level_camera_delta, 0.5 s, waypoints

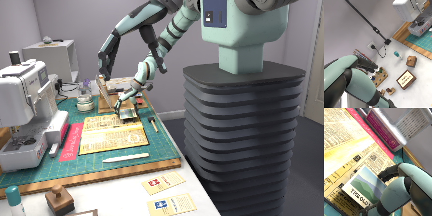R -167 387 992, 0 100 0, -98 0 -21, 66, tips 13 0 104, 18 79 106, 4 79 105. L -51 86 426, 0 100 0, 98 0 22, 81, tips 13 10 103, 18 -89 104, 3 -89 105. Base. Camera 416, -2 35 94, 100 4 0

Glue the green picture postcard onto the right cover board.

R500512499500500500497t500502500i500498500m500500500 L500500500 B500500500
